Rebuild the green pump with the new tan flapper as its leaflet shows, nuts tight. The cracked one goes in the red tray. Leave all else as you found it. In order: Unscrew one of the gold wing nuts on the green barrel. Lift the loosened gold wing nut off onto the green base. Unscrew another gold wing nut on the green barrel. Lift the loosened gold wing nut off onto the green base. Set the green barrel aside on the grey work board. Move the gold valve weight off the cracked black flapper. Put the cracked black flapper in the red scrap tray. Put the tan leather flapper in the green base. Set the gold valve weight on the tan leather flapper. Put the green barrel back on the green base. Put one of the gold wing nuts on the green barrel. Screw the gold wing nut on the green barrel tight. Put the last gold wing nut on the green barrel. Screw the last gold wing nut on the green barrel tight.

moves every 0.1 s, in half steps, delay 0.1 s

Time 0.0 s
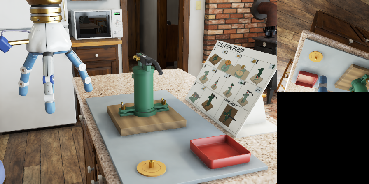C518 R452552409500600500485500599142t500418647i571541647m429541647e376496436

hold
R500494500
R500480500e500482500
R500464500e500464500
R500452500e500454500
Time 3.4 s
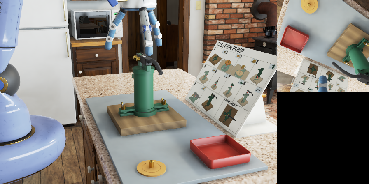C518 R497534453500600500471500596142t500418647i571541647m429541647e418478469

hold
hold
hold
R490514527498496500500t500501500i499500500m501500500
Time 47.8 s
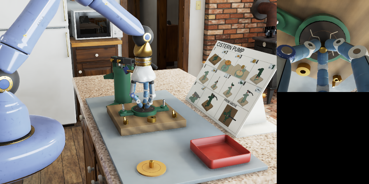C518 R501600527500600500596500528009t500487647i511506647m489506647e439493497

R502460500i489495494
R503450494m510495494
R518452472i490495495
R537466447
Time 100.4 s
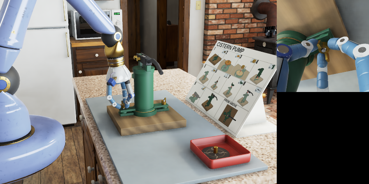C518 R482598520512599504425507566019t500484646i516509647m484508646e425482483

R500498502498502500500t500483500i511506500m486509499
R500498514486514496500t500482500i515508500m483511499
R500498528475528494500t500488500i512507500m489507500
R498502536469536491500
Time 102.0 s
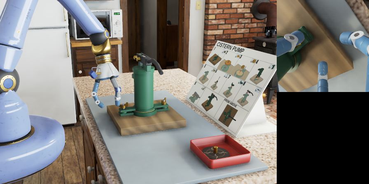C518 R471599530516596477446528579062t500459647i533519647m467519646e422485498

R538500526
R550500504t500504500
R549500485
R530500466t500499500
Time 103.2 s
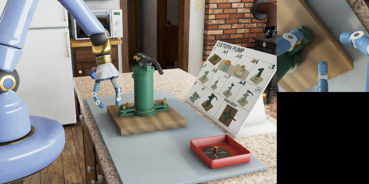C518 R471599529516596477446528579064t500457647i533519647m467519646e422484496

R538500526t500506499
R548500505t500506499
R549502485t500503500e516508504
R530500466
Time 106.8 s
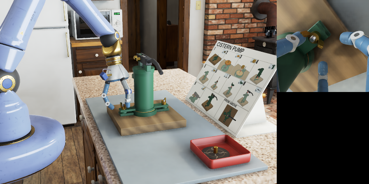C518 R480600527516596477445528579061t500461647i533519647m467519646e427487497

R487500494t500498500
R487500492
R485500494t500501500
R481500495
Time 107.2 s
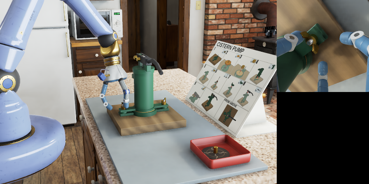C518 R479601526516596477445528579062t500459647i533519647m467519646e426486497

R481500495t500502500
R482500497t500504499
R482500499t500505499
R482500501t500506499
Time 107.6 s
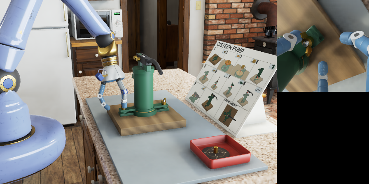C518 R477601526516596478445528579064t500457647i533519647m467519646e425485496

R482500501t500508499
Rt500510498
R495498493t500512498
R504498484t500514497
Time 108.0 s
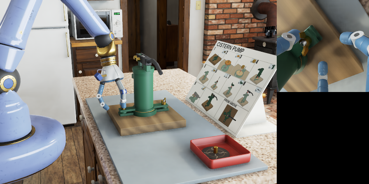C518 R476601526516596478444528578064t500457647i533519647m467519646e425485496

R509494479t500513497
R511490479t500510498
R508492487
Rt500503500
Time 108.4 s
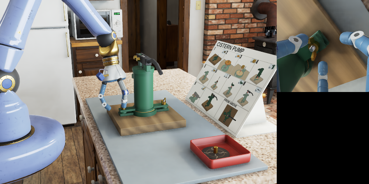C518 R478599522516596477445527579055t500469645i533519647m467519646e425485495

R500498500t500499500
Rt500497501
R500496500t500495501i501500500
R500478500t500489501i506503500m494503500
R498458500t500484501i511506500m490506501
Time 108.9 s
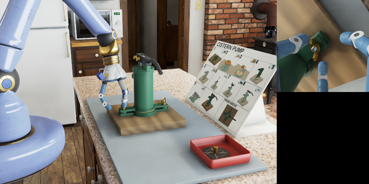C518 R478599522516596477446528579058t500465646i533519647m467519646e424484494

R491446495504500503500t500484500i512507500m488507500
R483440491507500505500m492505500
R466434483513500506500t500495500
R453428477519500509500
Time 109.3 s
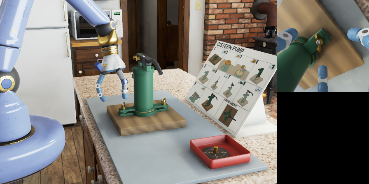C518 R476587521514597481445524580088t500448646i545526647m455526647e417479485

R447426474521500511500
R451432476519500511500
R462446482515500510500
R472460488511500508500
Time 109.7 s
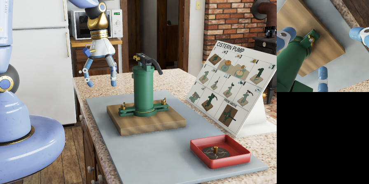C518 R465572516508600495444509583090t500447647i546527647m454527647e403475471

R485478494
R496494497502500502500
R500500500
hold
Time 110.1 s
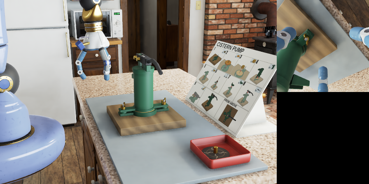C518 R463568515505600499444504583090t500447647i546527647m454527647e400475469

hold
hold
R502500500
hold
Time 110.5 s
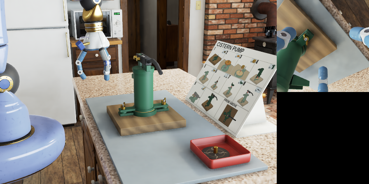C518 R462568515505600499444504583090t500447647i546527647m454527647e400475469

hold
hold
hold
hold
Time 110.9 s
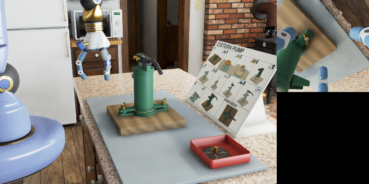C518 R463568515505600499444504583090t500447647i546527647m454527647e401475469

hold
hold
hold
hold
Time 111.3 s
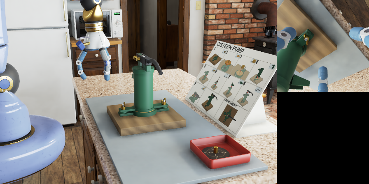C518 R463568515505600499444504583090t500447647i546527647m454527647e401475469

done
